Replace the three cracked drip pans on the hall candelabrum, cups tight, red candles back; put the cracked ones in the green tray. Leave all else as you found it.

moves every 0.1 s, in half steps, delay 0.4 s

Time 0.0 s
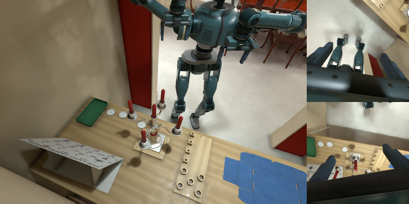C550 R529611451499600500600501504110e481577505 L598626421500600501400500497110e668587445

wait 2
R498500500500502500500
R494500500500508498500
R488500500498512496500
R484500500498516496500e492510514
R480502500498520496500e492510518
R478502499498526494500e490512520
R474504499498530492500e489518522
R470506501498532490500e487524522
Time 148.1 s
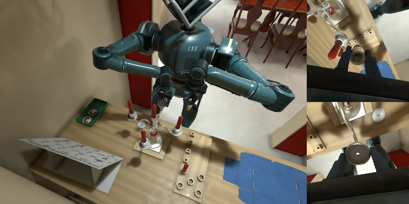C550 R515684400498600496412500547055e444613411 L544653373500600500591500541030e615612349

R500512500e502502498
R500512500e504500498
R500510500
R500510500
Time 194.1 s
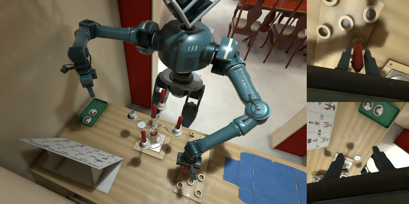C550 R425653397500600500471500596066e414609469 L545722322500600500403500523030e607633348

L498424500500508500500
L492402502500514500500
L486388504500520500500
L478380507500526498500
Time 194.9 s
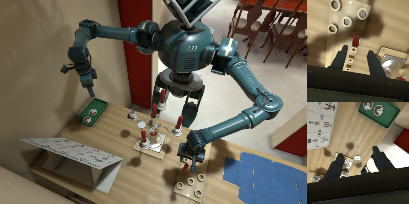C550 R425653397500600500471500596066e414609469 L542693323500600499407500537046e611620348

L431404534502540498500e444458501
L423418544502540498500
L415432556500540498500
L410452566500540498500
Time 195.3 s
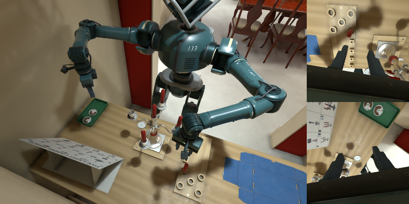C550 R425653397500600500471499596066e414609469 L532669327501600499419501559046e604609348

L408470574500540498500
L410492580502540498500
L412506584500538500500
L414520588500538500500e415502524
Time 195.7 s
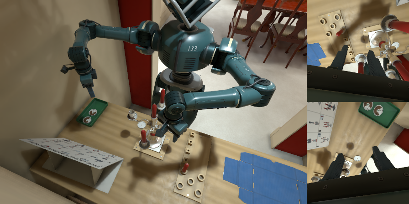C550 R425653397500600500471499596066e414609469 L515654339502600499440502580046e588602349

L418530588500536500500
L422540588502534500500
L424548586502532500500
L430554582502526500500
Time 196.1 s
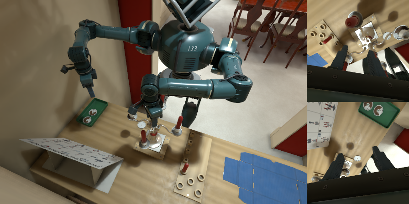C550 R425652397500600500471500596066e414609469 L496655356503600499465502594046e569601353

L436560574500522500500
L453556555500518500500
L473546533500512500500
L488528512
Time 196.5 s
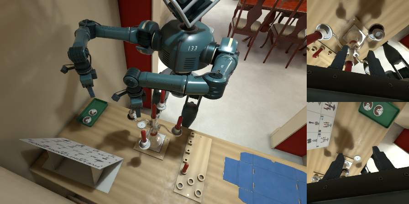C550 R425653397500600500471499596066e414609469 L480664374504600499487501599046e552607360

hold
hold
hold
L502522498500500500496
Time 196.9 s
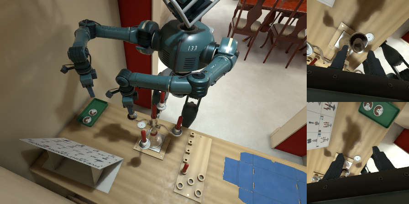C550 R425653397500600500471500596066e414609469 L473674382504600499497501600046e544612366

L502544498
L502550498
L502540500
L502522500
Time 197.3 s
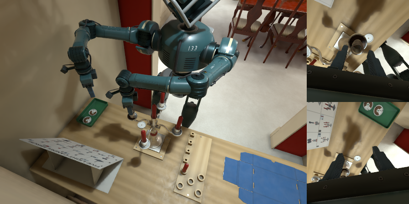C550 R425653397500600500471500596066e414609469 L473676382504600499497501600044e544613366

L500508500
hold
L500500500500500500479
hold
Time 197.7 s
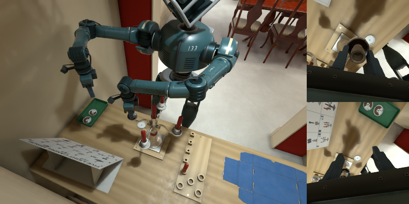C550 R425653397500600500471500596066e414609469 L474684382504600499497501600042e544617365

hold
hold
hold
hold
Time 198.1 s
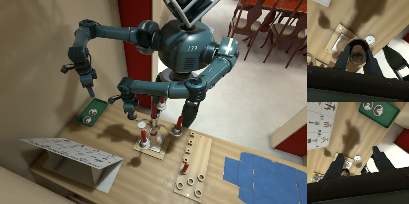C550 R425653397500600500471500596066e414609469 L474684382504600499497501600031e544617365

L500500500498452502500
L500500500496404502500
L500500502496380502500e500488502
L500500500496380502500
L500500500496382504500
L500500500496380504500
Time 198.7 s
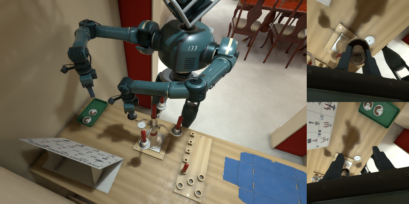C550 R425653397500600500471500596066e414609469 L474684382504600499475502597030e544617365

L500500500496380502500
L498500500496378502500
L498498502496380502500
L498498502494380504500e500482504
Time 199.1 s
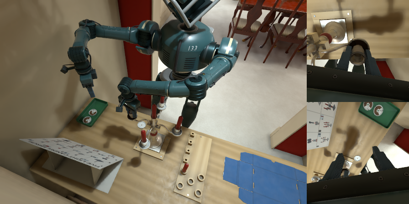C550 R425653397500600500471500596066e414609469 L474684382504600499410504544030e544615366

L498498502494380504500
L498498502496380502500
L498498500496380502500
L498498500496380502500
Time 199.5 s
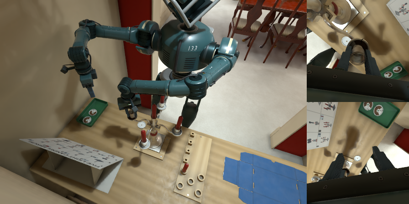C550 R425653396500600500471499596066e414609469 L474684382504600499409503459030e543613366

L498498500496380502500
L498498500496382502500e496480508
L498498502494380502500
L500498502494378502500
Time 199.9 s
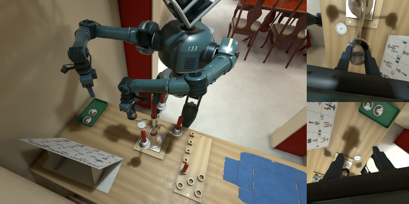C550 R425652396500600500471500596066e414609469 L474684382504600499472500404030e543611367

L500498502496380502500
L500498500496380502500
L500498500496380502500
L500498500494380502500
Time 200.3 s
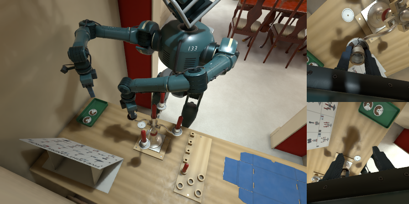C550 R425653397500600500471500596066e414609469 L474684382504600498555497417030e542607368

L500500500496380500500
L500500500496380500500e494492508
L500498500496382502500
L500498500496388502510
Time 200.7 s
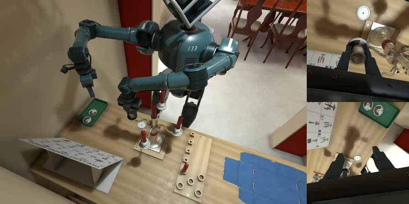C550 R425653397500600500471500596066e414609469 L474684382503600499599497488030e542603370

L500500500496426500508
L500500500498478498500
L500500500502540498500
L502500500504588498500
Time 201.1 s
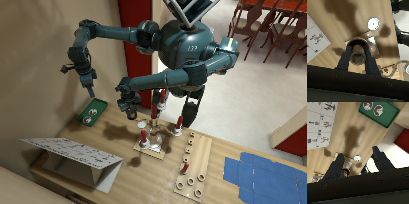C550 R425653396500600500471500596066e414609469 L474684382503600499574499568030e541601372

L502500500504610498500
L500500500504612498500
L498500500504612498500
L500500500504612498500
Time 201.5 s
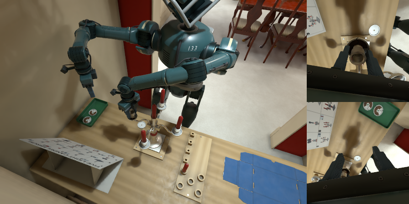C550 R425653397500600500471500596066e414609469 L474684382504600499573498568038e541602371

L500500500504610498500
L500500500504612498500
L500502500504612498500
L500500500504612498500
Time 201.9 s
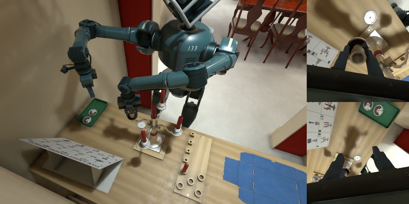C550 R425653397500600500471500596066e414609469 L474684382504600498600496494038e542606369

L500500500504612498500
L500500500504612498500
L500502500504610498500
L500500500504610498500
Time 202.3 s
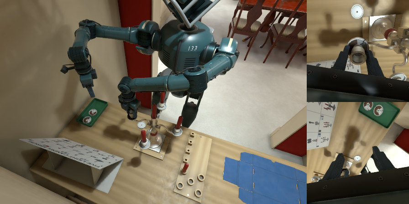C550 R425653397500600500471500596066e414609469 L474684382503600499564497424038e543609367

L500498498504612498500
L500500500504612496500
L500502500504612498500
L500500500504612498500
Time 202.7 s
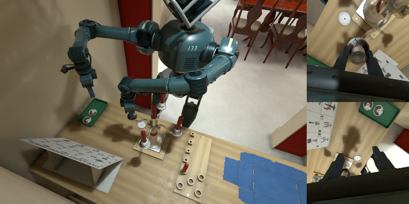C550 R425653397500600500471500596066e414609469 L474684382503600499490499401038e543612366

L500500500504612498500
L498500500504612498500
L500500500504612498500
L500500500504612498500
